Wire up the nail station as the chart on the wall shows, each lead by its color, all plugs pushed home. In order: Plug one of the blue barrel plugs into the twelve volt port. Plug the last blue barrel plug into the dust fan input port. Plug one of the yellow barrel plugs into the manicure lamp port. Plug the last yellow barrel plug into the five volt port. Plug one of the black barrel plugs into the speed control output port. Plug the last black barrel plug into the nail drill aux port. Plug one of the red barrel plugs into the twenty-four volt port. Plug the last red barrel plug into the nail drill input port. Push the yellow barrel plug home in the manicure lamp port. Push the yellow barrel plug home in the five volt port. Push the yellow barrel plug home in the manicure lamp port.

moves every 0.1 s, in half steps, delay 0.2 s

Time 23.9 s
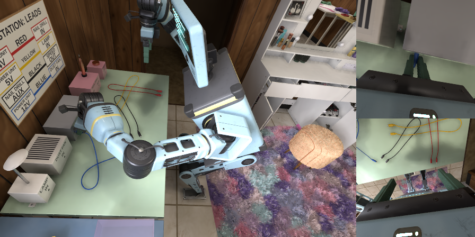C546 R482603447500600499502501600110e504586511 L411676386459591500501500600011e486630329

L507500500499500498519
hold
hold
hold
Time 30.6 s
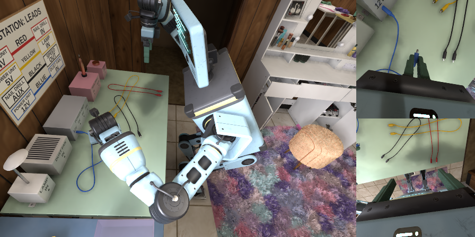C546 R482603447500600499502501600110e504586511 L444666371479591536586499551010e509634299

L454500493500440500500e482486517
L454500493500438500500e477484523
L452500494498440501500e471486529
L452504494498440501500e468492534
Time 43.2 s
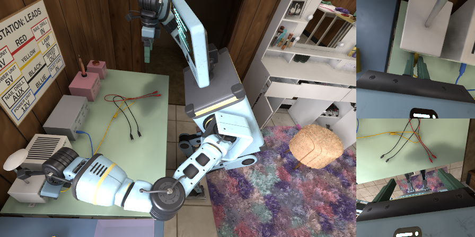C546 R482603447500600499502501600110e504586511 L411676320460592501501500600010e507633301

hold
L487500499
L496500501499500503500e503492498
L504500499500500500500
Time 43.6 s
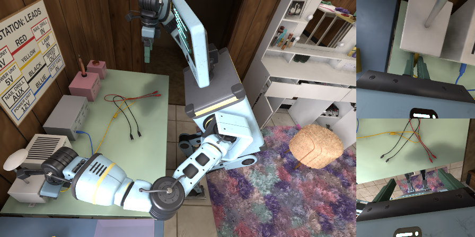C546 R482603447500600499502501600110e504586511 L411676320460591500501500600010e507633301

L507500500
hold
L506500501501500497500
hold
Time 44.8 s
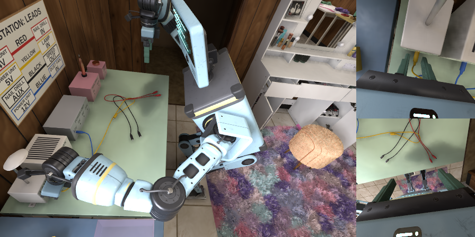C546 R482603447500600499502501600110e504586511 L412676320461592500501500600030e508632300

L547436519500472500500
L560440542500456500500
L551464574500456500500
L535488602500462500500e473474528
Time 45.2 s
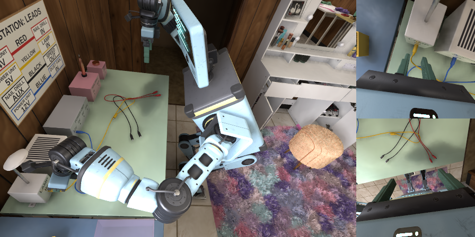C546 R482603447500600499502501600110e504586511 L421664324461592493482500598030e512627298

L524502617500466500500
L521504616500468500500
L519506617500470500500
L521508616500470500500e444482570
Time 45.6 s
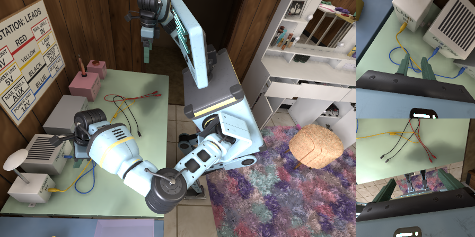C546 R482603447500600499502501600110e504586511 L427662344463591483459500591030e507624303

L522508618500468500500e445480579
L521506616500468500500e446484588
L521508616500470500500e449490595
L521506616500470500500e457488600
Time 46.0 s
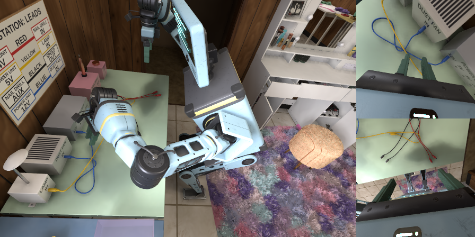C546 R482603447500600499502501600110e504585511 L432664369467591475439500579030e495620318

L521504616500468500500
L521504616501468502500e469486615
L522506618501470502500e482478616
L522506614500470500500e488486624
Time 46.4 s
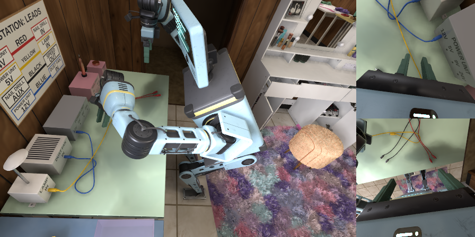C546 R482603447500600499502501600110e504586511 L437665398475591467420500560030e483617346

L522514606500462500500e498490622
L519522589500456500500e505500608
L514524556500458500500e506510576
L507524522500466500500e502512542
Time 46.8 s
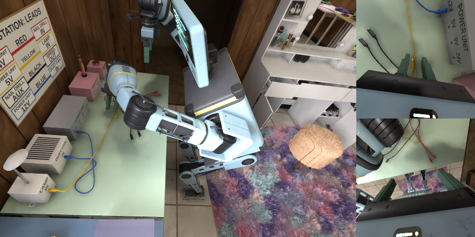C546 R482603447500600499502501600110e504586511 L441667418483591461408500540030e482615366

L502516503501478502500e501502519
L501508502501488502500e504492507
L500504500500494500500
L500502500
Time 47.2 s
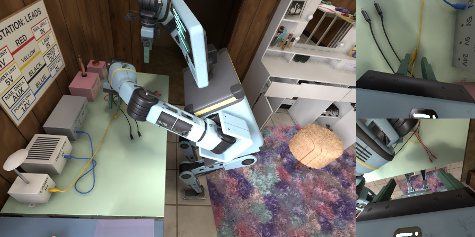C546 R482603447500600499502501600110e504586511 L442671423492591458402500517030e483616378

hold
hold
hold
L501508477500504500488
L500518454500508500477
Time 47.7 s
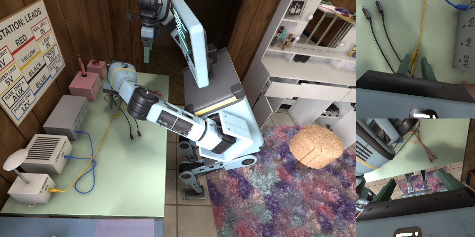C546 R482603447500600499502501600110e504586511 L442672423493590458401500516030e483616379

L500526440500510500500
L503532440500510500500
L502538460502506499500
L500536483500504500518e498510479
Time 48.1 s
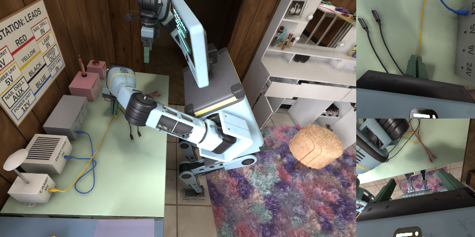C546 R482603447500600499502501600110e504586511 L442676413490590458403500522005e481616366

L499522496500502500500e499502498
L500506500
hold
L498504501
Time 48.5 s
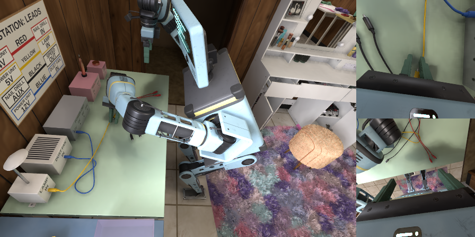C546 R482602447500600499502501600110e504585511 L443681409489591459403500525023e481617363

L490504507
L482504517
L488504528
L500504536
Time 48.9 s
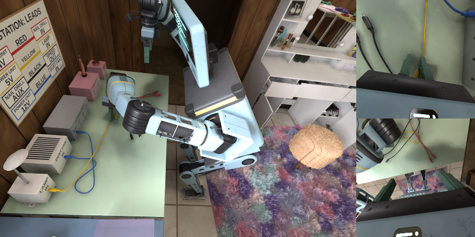C546 R482603447500600499502501600110e504586511 L442681410489591459403500525022e481618366

L508504540
L511504541
L509506535
L508506526502502499478
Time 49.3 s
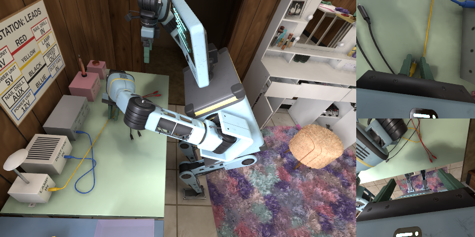C546 R482603447500600499502501600110e504586511 L441681416489590458403499524023e481619372

L502502511
hold
hold
hold
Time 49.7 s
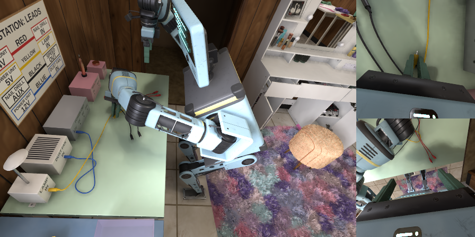C546 R482603447500600499502501600110e504585511 L442682421489590459403500525011e481620375

hold
L499476503502510499500
L497450502502520499500
L489434495500534500500e511456478
L483438490498548501500e512456468
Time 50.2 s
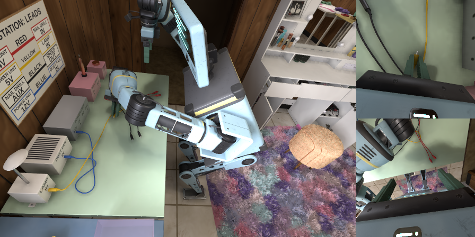C546 R482603447500600499502501600110e504586511 L442677421487591460405500532010e482617373

L475454485498554501500e507470461
L470474484500556500500e503486454
L467488484500556500500e502492453
L466494482500556500500e502496450
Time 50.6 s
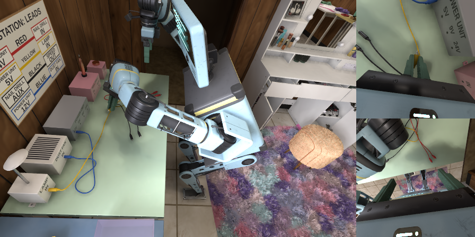C546 R482603447500600499502501600110e504586511 L437667418472591468424500565010e483611365

L466498482500556500500
L465500485500558500500
L462502487500558500500
L462504490500554500500
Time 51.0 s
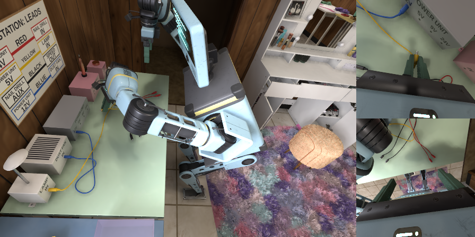C546 R482603447500600499502501600110e504586511 L430666415462591483458500591010e484611355

L463504496501548502500e500514471
L467506498499540503500e499512481
L477504499498526501500e501508487
L488502501500514500500
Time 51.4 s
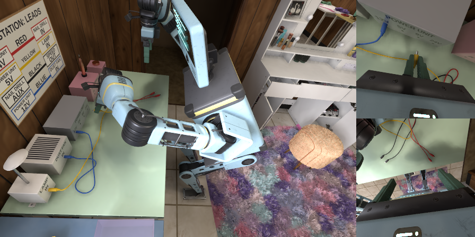C546 R482603447500600499502501600110e504586511 L423667414458591496490499599010e483614349

L494502502500506500500
L496502501500504500500
hold
hold
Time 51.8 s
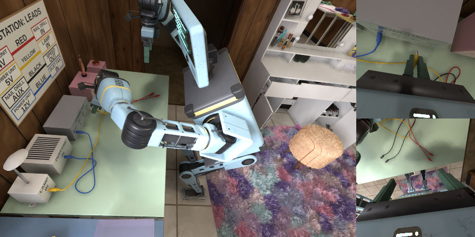C546 R482603447500600499502501600110e504586511 L420668414457590500501500600010e483616347

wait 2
L502502499
L514514500
L529526500
L536536500
L537538501
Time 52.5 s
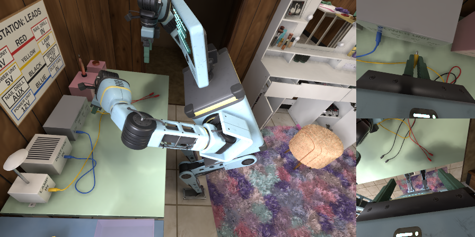C546 R482603447500600499502501600110e504586511 L422670414457591501501500600010e483616346

L527538501499500498500
L514534500
L506530498e499508496
L502524499500500500520e499506498
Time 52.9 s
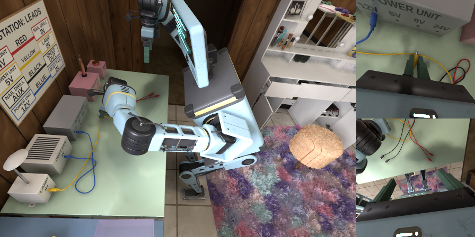C546 R482603447500600499502501600110e504586511 L429678414458591500501500600010e483619344

L500512500e498502501
L501506502
hold
L500498500
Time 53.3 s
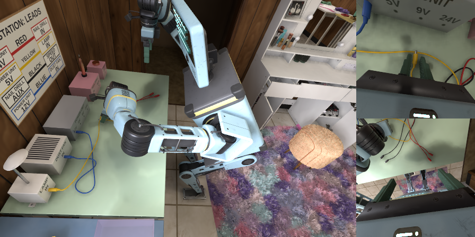C546 R482603447500600499502501600110e504586511 L429682413458591500501500600029e483620344

L502478499
L504458499
L507454500
L507464500
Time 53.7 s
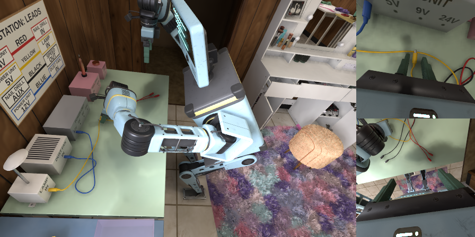C546 R482603447500600499502501600110e504586511 L429680413458591500501500600030e483619343

L503476501
L501488502
L501494502
hold
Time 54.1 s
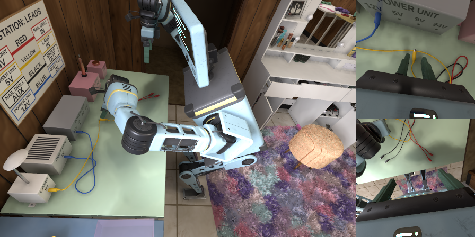C546 R482603447500600499502501600110e504586511 L430672413458591500501500600030e484616343

hold
hold
L493522497500494500500
L489540495500486500500e493512512
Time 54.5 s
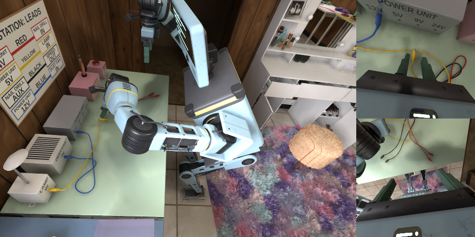C546 R482603447500600499502501600110e504586511 L431672414458591500501500600030e484616343

L491546497500488500500
L494538499500492500500
L499528498
L500516500
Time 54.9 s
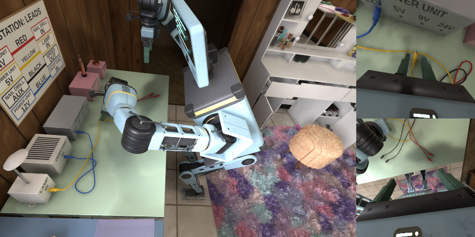C546 R482603447500600499502501600110e504586511 L429678413458591497494500600030e483618345

L500506500
L500502500
L500502500500500500470
hold
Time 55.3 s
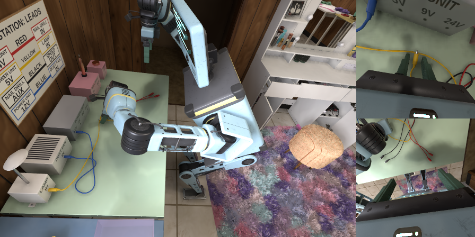C546 R482603447500600499502501600110e504586511 L429682413458591497492500600030e482620345

hold
hold
hold
hold
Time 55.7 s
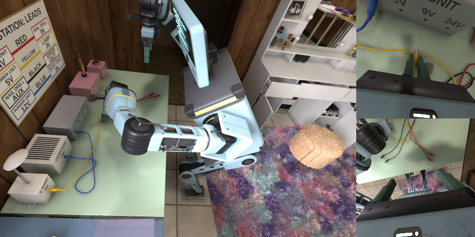C546 R482603447500600499502501600110e504586511 L429682413458591497492500600011e482620345

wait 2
L500472500500502500500
L496442501
L479428502501506502500e508468504
L463440503500510500500e505476511
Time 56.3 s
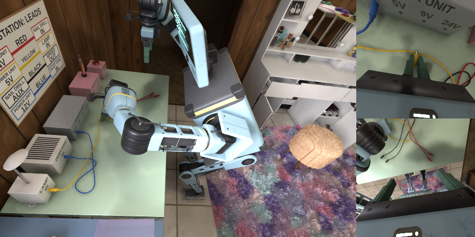C546 R482603447500600499502501600110e504586511 L429678413458591497493500600011e483620345

L461464503500510500500
L470488501500508500500
L483500500
L490500500
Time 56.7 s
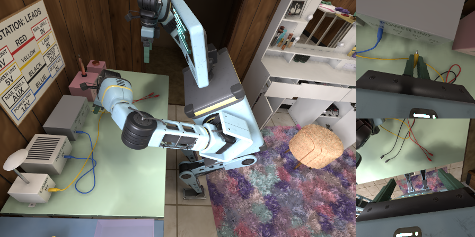C546 R482603447500600499502501600110e504586511 L422668414458591500499500600011e484615347

L496500501500502500500
hold
hold
hold
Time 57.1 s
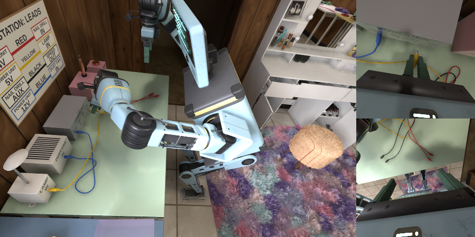C546 R482603447500600499502501600110e504586511 L420668414458591501501500600011e483616348

hold
L497510478499500503500
L491518455
L488524440501500504500
L486524440e512508453
L482522456
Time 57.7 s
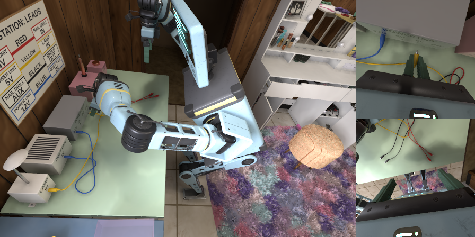C546 R482603447500600499502501600110e504586511 L419671407457590500501500600011e484618341

L479518473
L481516486
L483512492
L483506497
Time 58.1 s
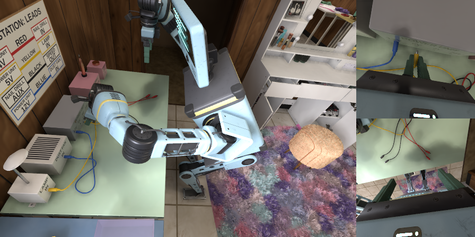C546 R482603447500600499502501600110e504586511 L415675399456590501501500600011e485620337

L480500499
L477500499
L474500498499498503500
L477500499
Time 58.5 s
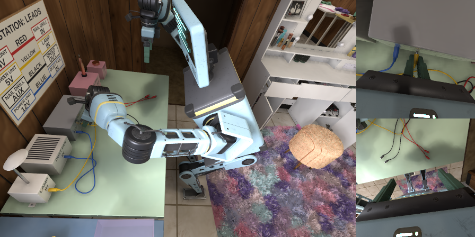C546 R482603447500600499502501600110e504586511 L412676399456590501502500600011e484621338

L484500498
hold
hold
L496500498501500502500
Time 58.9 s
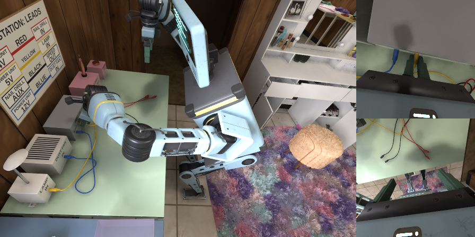C546 R482603447500600499502501600110e504586511 L411676399457590500501500600011e484622340

L506500498500500500500
L509500499
hold
hold
hold
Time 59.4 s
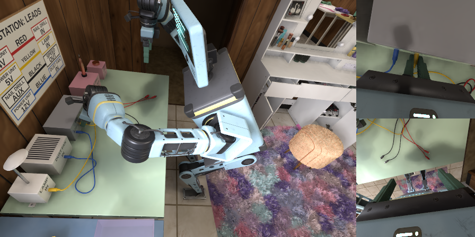C546 R482603448500600499502501600110e504586511 L411676399456590500501500600011e484622339

R503500498
R505502494496500498500
R508506487494498495500
R511508480490498492500
R516510470488498489500e496504498
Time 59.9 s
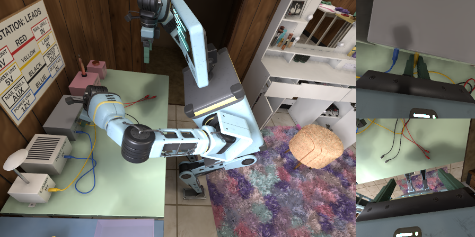C546 R482603447501600498502502600110e503586511 L411676399456590501501500600011e484622338

R522512465485498486500e496506501
R528512459482500484500e491510501
R530512455478500479500e488514501
R536508449476500475500e488516501
